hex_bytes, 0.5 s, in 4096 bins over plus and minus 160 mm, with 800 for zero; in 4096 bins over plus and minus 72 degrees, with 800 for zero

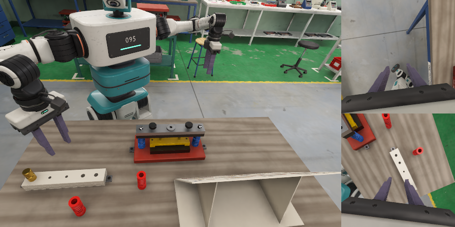R -323 474 362, 1 100 0, -48 1 -88, 46. L 247 464 945, 0 100 0, 11 0 -99, 60. Base. Camera 643, 5 66 75, 100 -7 0

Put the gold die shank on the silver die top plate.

4CCBE0A568077FE4BDA31800800800800800800872800800800
